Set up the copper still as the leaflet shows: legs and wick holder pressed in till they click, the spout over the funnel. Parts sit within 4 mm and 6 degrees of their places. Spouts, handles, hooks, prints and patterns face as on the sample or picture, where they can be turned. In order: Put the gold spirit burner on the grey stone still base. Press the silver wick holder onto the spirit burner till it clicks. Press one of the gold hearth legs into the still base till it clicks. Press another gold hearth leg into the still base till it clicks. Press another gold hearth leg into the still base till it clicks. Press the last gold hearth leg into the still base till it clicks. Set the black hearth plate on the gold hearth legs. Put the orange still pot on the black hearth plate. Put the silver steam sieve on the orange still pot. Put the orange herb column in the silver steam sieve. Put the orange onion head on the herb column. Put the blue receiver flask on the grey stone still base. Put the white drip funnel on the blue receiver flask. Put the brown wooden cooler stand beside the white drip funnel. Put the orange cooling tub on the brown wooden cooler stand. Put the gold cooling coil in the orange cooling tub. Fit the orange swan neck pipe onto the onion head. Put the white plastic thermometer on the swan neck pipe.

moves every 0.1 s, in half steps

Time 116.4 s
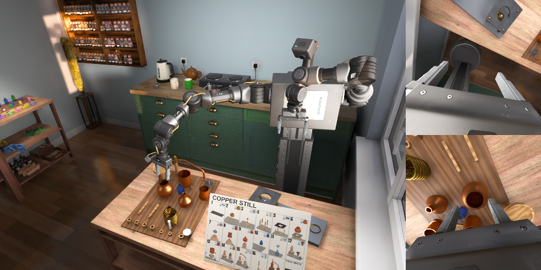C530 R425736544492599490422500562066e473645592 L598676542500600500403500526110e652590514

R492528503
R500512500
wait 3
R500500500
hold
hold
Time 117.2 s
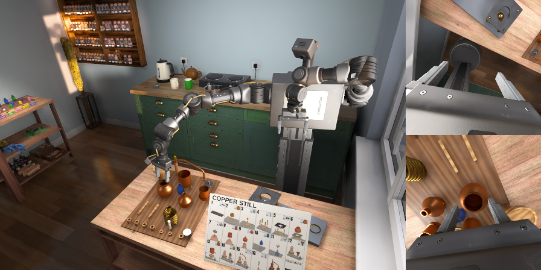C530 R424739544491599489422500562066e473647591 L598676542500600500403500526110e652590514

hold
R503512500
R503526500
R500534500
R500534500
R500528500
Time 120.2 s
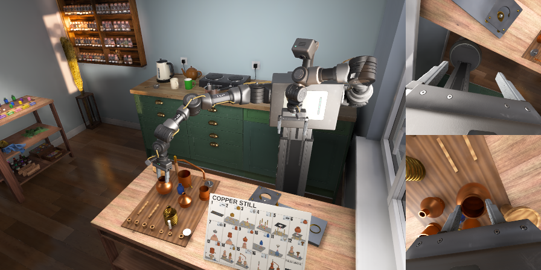C530 R425739544491599490422500562055e473648592 L598676542500600500403500526110e652590514

R546424488
R568432481
R585442476
R598456471
R606466468499500498500
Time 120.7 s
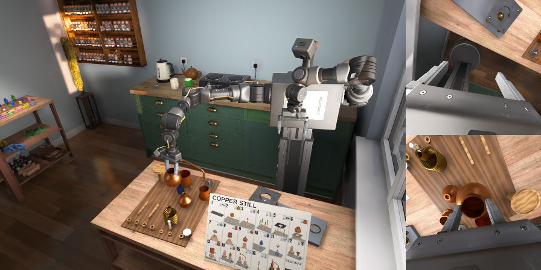C530 R442723539491599489422499562055e472640600 L598676542500600500403500526110e652590514

R609478468e502484499
R610486470
R611488468
R610490467
R612490466
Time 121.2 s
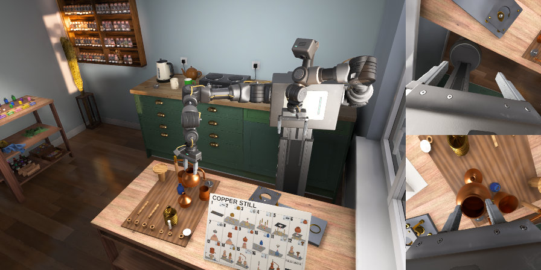C530 R469719531491599489422500563055e472637597 L598676542500600500403500526110e652590514

R612490466e513484448
R611490468e520466440
R611490468e523466435
R611488468e529472428
R610488470e532478426
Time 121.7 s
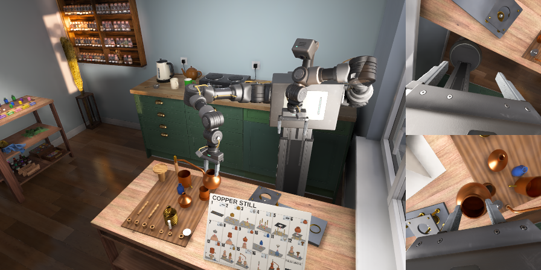C530 R496717523491599489422500563055e477631582 L598676542500600500403500526110e652590514

R611490468e541468419
R609490468e550462417
R610488467e558466414
R607488469e560478417
R610488470e564482419
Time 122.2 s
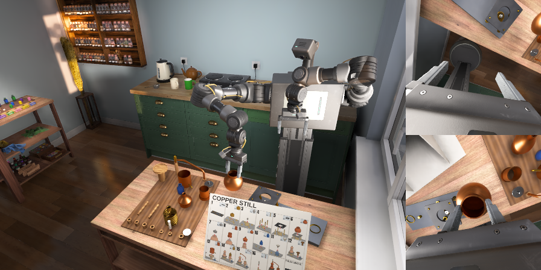C530 R524715514491599489422500563055e490623561 L598675542500600500403500526110e652590514

R609490468e568486421
R609488468e580474424
R607490469e590464430
R597498472e584476439
R585508476e570498447
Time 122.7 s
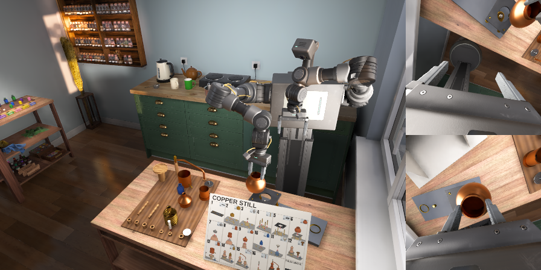C530 R550713506491599489422500563055e510617542 L598676542500600500403500526110e652590514

R561528484e550520457
R539540488e533530467
R518538494e517530480
R506526498e506518491
R501512502
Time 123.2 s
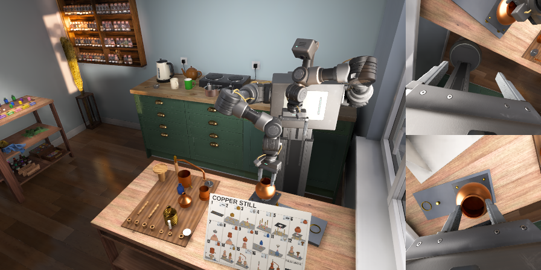C530 R560721503492599489422500563055e518623534 L598676542500600500403500526110e652590514

hold
hold
R500498500
hold
hold
hold
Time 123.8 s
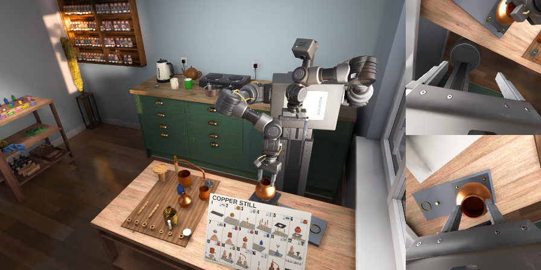C530 R560722503491599489422500563055e518624534 L598676542500600500403500526110e652590514

R500506500
R500512500
R500518500
R500516500
R500516500
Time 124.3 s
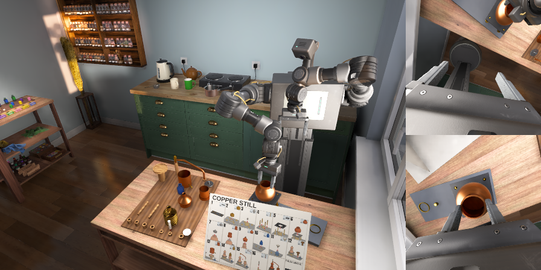C530 R559725503491599489422500563055e518626533 L598676542500600500403500526110e652590514

R502512499
R503508500
hold
hold
hold
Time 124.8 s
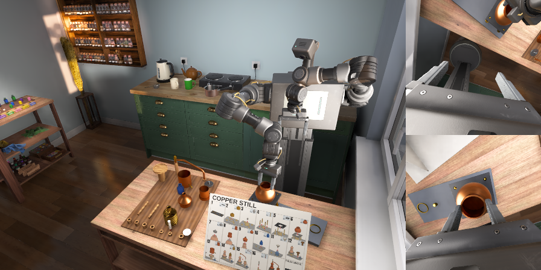C530 R560727503491599489422500563055e518627533 L598676542500600500403500526110e652590514

R500502500500500500510
R500502500500500500508
hold
hold
hold
hold
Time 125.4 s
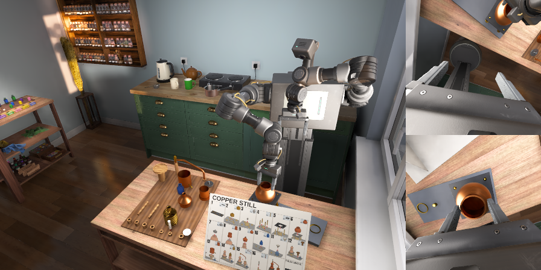C530 R560727503491599489422500563063e518628532 L598676542500600500403500526110e652590514

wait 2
R498486501
R497470502
R490452507
R479444516502500499461
R460448530
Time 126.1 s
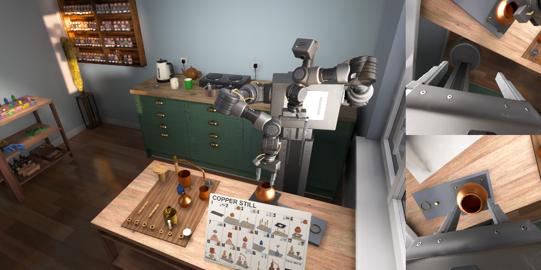C530 R558719504491599489422500562063e516622536 L598676542500600500403500526110e652590514

R441460545503500498500e441468555
R424488555503500498500e429488561
R416514561505500496500e422508566
R414534565505500496500
R415540564505500496500
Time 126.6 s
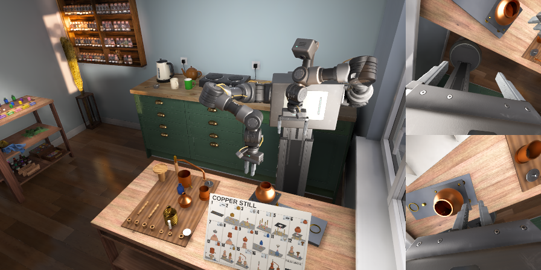C530 R540717518494600492422500562024e498620552 L598676542500600500403500526110e652590514

R415544564
R414546562504500499500
R417546563503500498500
R415548564505500496500e445538589
R417548563503500498500e450546593
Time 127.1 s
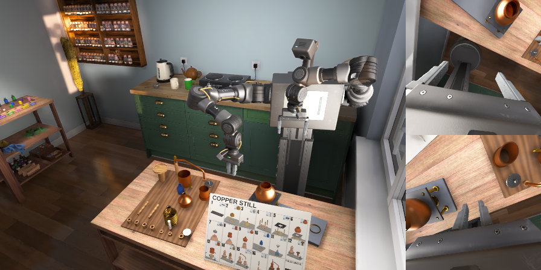C530 R518729534497600495422500562024e481631573 L598676542500600500403500526110e652590514

R416546561503500498500e453554601
R416546561503500498500
R417546563503500498500
R420546560504500499500e478544590
R425546557504500499500e487538575
